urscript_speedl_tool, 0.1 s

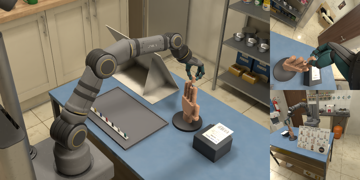R 243 851 1239, 0 100 0, 99 0 15, 10, tips 13 28 104, 21 51 106, 5 52 105. Base. Camera 1111, 0 59 80, 100 0 0

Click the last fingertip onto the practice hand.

speedl(in_tool([0.000, 0.000, 0.000, 0.00, 0.00, 0.00]), a=5)
rq_move(255)
set_thumb([0.000, 0.000, 0.000])
set_index([0.000, 0.000, 0.000])
set_middle([0.000, 0.000, 0.000])
set_base([0.000, 0.000, 0.00])
